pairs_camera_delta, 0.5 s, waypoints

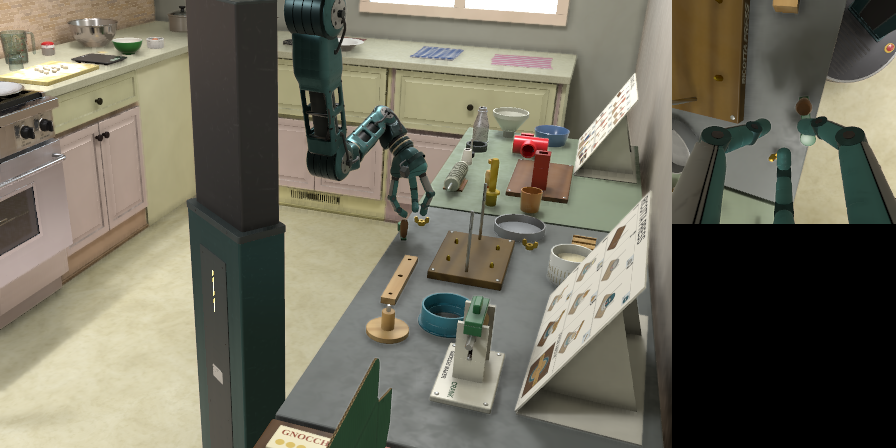R 201 -37 1920, 15 96 26, -75 -6 66, 37, tips 0 -27 153, 23 14 152, -23 13 152. Base. Camera 1658, 2 -92 -40

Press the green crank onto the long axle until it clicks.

position x=-25 y=-8 z=+26 rotation rx=+0.2 ry=-8.0 rz=-3.5 grip=+1 thumb thumb_x=+0 thumb_y=-1 thumb_z=+0 index index_x=+0 index_y=+0 index_z=+0 middle middle_x=+0 middle_y=+1 middle_z=-1 | base forward=+0 left=+0 turn_left=+0.0
